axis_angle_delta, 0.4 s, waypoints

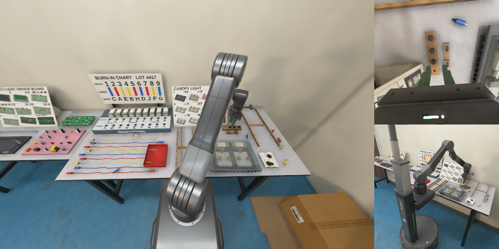R 562 -325 77, 0 0 -100, -100 -3 0, 28. Base. Head 0 45. Camera -86 -2 709, 71 0 -71, 0 -100 0

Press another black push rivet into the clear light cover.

position: 0.5 -0.1 -1.5
base: 0.0 0.0 0.0
head: -0.4 0.0
